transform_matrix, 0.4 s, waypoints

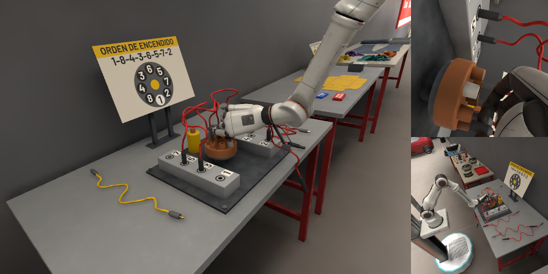R 775 28 940, 79 -44 -42, 51 86 6, 4, tips 18 48 153, 26 83 156, 9 64 89, -14 61 79, -31 60 72. Base. Camera 246 737 1328, 61 -67 -43, -76 -64 -7
matrix: -0.339 0.507 0.792 0.775 0.260 0.860 -0.439 0.028 -0.904 0.057 -0.424 0.940; gripper: 0.004; thumb: 0.018 0.048 0.153; index: 0.026 0.083 0.156; middle: 0.009 0.064 0.089; ring: -0.014 0.061 0.079; little: -0.031 0.060 0.072
base: 0.000 0.000 0.000

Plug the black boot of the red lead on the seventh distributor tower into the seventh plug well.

matrix: -0.339 0.507 0.793 0.762 0.259 0.860 -0.439 0.035 -0.905 0.056 -0.422 0.945; gripper: 0.016; thumb: 0.024 0.041 0.154; index: 0.024 0.093 0.156; middle: 0.009 0.063 0.101; ring: -0.014 0.058 0.086; little: -0.031 0.057 0.077
